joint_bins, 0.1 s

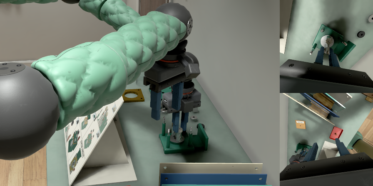R joints 100 37 -99 101 -83 85 113, 789 -111 312, 0 0 -100, -77 -64 0, 58. L joints 84 35 -102 84 86 -73 -20, 880 183 77, 0 0 -100, 94 35 0, 17. Torso joints 745. Camera 646 -1041 845, 8 88 -46, 100 -7 2

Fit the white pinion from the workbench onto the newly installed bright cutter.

128 128 128 128 128 128 128 136 128 128 128 128 128 128 128 65 128
